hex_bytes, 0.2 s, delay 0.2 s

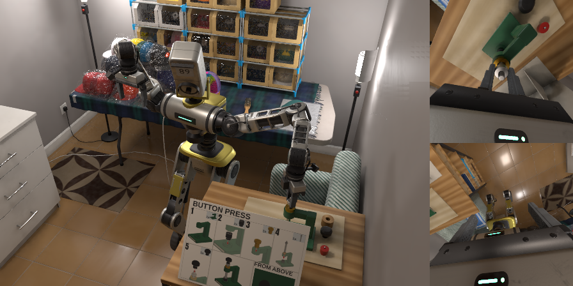R -332 766 1391, 0 100 0, -85 0 53, 110. L 283 1031 1077, 0 100 -1, 19 -1 -98, 27. Base. Camera 1221, 0 58 82, 100 0 0

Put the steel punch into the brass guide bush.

8008008008008008000008077F7832800800800FF0800800800
